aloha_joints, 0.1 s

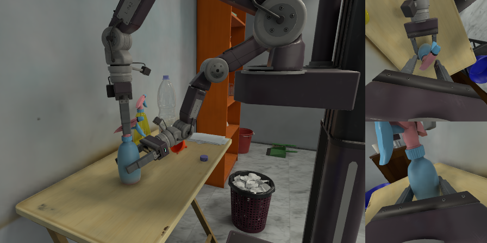R joints -36 106 53 146 57 12, 482 267 66, 41 88 -26, 91 -42 0, 69. L joints 9 49 93 0 38 34, 474 252 191, -1 -1 -100, -69 73 0, 54. Torso joints 718. Camera 32 766 388, 41 -87 -27, -91 -42 -1
[0.156, 0.859, 1.620, 0.007, 0.669, 0.594, 0.49, -0.622, 1.854, 0.923, 2.543, 0.998, 0.209, 0.62, 0.718]

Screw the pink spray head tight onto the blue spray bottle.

[0.156, 0.919, 1.621, 0.007, 0.601, 0.590, 0.49, -0.622, 1.855, 0.921, 2.544, 0.998, 0.208, 0.57, 0.718]
